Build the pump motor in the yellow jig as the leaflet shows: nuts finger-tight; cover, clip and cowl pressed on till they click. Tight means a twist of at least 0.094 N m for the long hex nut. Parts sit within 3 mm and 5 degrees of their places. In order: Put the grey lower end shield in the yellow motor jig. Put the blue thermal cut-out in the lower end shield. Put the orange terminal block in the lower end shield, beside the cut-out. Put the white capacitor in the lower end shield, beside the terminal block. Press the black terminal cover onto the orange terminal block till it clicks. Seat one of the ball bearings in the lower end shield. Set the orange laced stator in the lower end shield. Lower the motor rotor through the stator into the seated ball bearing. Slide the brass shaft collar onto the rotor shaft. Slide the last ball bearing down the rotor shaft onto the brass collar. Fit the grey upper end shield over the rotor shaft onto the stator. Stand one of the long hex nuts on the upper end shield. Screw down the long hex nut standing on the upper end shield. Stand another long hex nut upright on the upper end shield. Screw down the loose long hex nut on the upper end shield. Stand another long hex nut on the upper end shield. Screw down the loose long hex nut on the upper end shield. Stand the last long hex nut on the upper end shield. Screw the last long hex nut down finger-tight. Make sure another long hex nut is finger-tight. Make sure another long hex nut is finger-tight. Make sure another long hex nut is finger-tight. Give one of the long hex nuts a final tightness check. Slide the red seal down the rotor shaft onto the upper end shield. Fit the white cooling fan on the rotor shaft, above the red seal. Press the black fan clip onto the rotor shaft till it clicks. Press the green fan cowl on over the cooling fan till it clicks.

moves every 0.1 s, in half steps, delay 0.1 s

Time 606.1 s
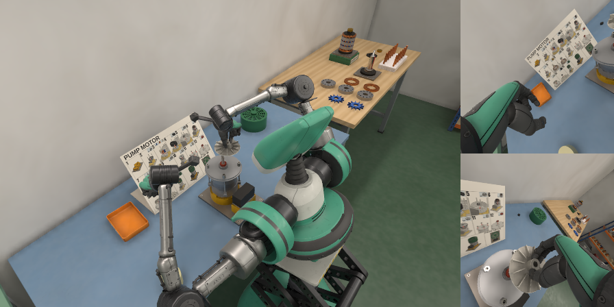C541 R491686475501600500524499597017t515530624i524563625m506562625r490542556l478542551e559637492 L442681404500600500563500422014t515473624i515432626m506456574r490460566l479460559e464689323

R494538499500496502500
hold
R502504500
hold
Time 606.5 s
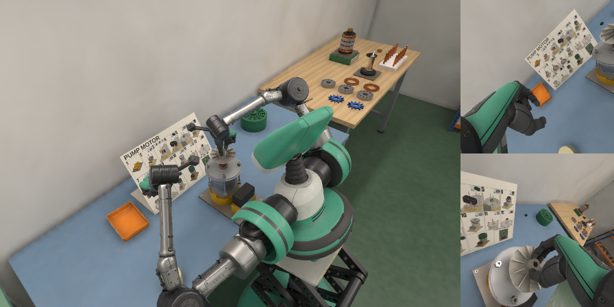C541 R488693474500600500519499598017t515530624i524563625m506562625r490542556l478542551e556640493 L442680404500600500562500422014t515473624i515432626m506456574r490460566l479460559e464689323

hold
hold
R500502500
R500506498
R499510496498500500500
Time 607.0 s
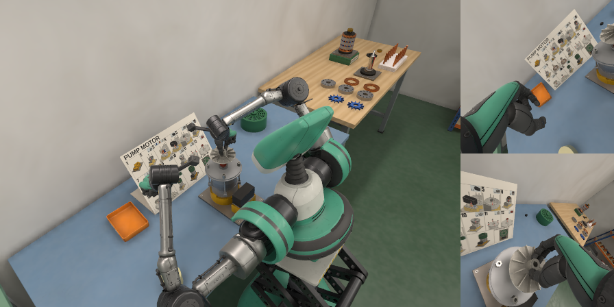C541 R488693474500600500519500598017t515530624i524563625m506562625r490542556l478542551e556640493 L442680404500600500563500422014t515473624i515432626m506456574r490460566l479460559e464689323

R500510498
R500510500
R500510500
R500510500
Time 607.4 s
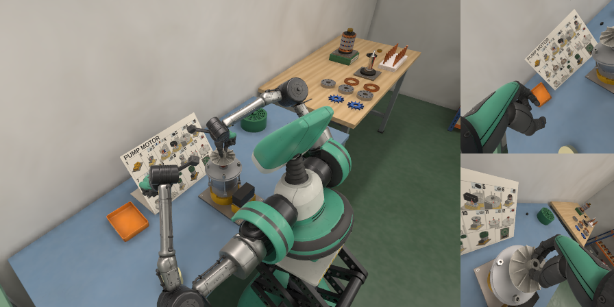C541 R487696474500600499519501598017t515530624i524563625m506562625r490542556l478542551e555640493 L442680404500600500563500422014t515473624i515432626m506456574r490460566l479460559e464689323

R500510500
R500512500
R500512500t500521493r500501500
R500510500
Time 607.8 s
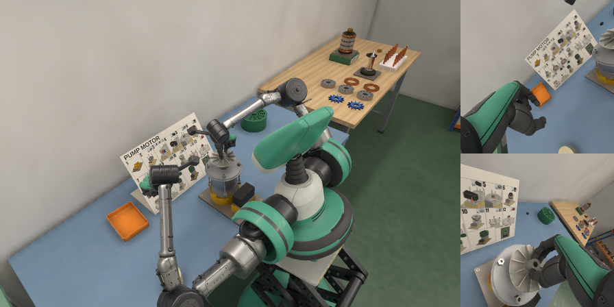C541 R487698474500600500519500598017t515530624i524563625m506562625r490542556l478542551e554641494 L442680404500600500563500422014t515473624i515432626m506456574r490460566l479460559e464689323

R502510500
R502510498
R500510500
R500510500
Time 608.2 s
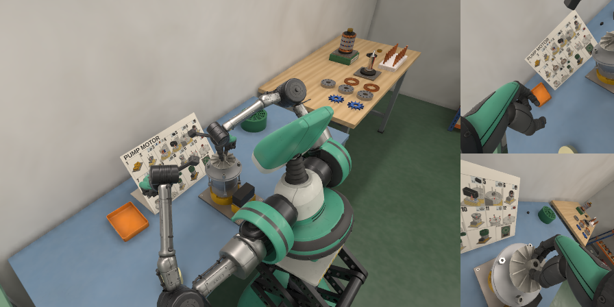C541 R488700474500600499519501598017t514530624i524563625m506563625r490543556l478542551e554642494 L442680404500600500563500422014t515473624i515432626m506456574r490460566l479460559e464689323

R500512500
R500510498
R500510498
R502510500
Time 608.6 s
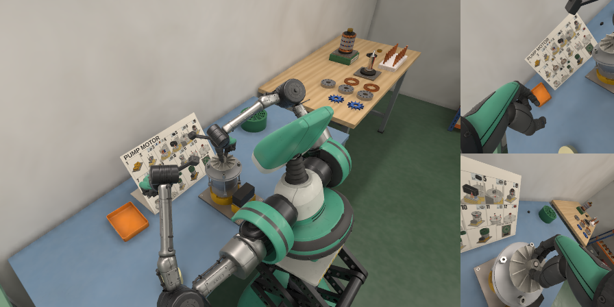C541 R487703474500600500519500598017t514530624i524563625m506563625r490543556l478542551e553642495 L442680404500600500563500422014t515473624i515432626m506456574r490460566l479460559e464689323

R502512500
R500508500
R500498500
hold
